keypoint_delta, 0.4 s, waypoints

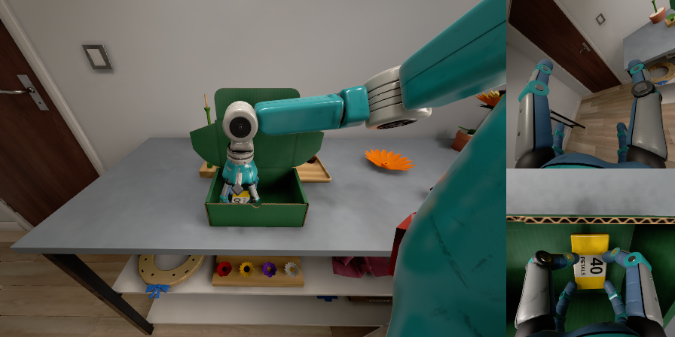R -35 325 337, -4 100 -1, -71 -3 71, 55, tips 0 -30 120, 31 0 121, 0 38 123, -40 0 123. L -424 -17 -323, -43 18 89, 90 -5 44, 126, tips 0 73 123, 73 0 123, 0 -73 123, -73 0 123. Base. Head -44 34. Camera 351, 0 56 83, 100 0 0

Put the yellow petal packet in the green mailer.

R502508499526502474474499527t500472503i520500501m500511500r488500500 L500500501499500500499499500 B500500500 E500500
